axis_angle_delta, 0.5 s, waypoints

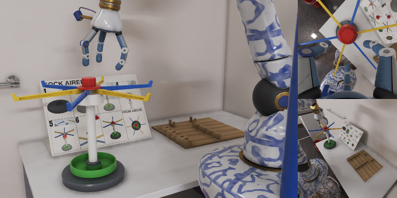R 469 247 1131, 18 10 -98, 8 -99 -9, 89, tips 0 -53 147, 45 26 147, -45 26 146. Base. Camera -266 741 1217, 72 -66 -22, -68 -73 -1

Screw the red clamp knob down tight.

position: -4.8 -2.9 3.1; rotation: 0.16 -0.69 0.71 17.5; gripper: 9.0; index: 0.0 0.0 0.0; middle: -0.1 0.0 0.0
base: 0.0 0.0 0.0
